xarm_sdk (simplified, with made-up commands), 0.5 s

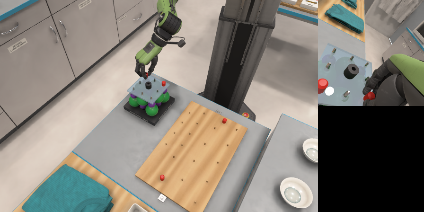R 388 -355 120, 4 -8 -100, 79 -60 8, 6, tips 15 36 123, 24 57 126, 6 58 125, -10 42 57. Base. Camera 1075 -87 843, -59 -19 -79, -30 96 0
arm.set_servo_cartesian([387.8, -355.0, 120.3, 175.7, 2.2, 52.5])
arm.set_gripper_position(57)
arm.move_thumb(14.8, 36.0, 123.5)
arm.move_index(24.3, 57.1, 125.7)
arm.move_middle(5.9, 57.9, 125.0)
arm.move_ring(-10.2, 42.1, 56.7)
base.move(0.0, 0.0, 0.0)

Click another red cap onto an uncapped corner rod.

arm.set_servo_cartesian([387.8, -356.3, 125.2, 176.1, 2.3, 50.5])
arm.set_gripper_position(0)
arm.move_thumb(17.8, 50.7, 118.5)
arm.move_index(22.1, 46.3, 121.6)
arm.move_middle(5.9, 50.7, 121.8)
arm.move_ring(-10.2, 42.9, 55.8)
base.move(0.1, 0.0, 0.0)
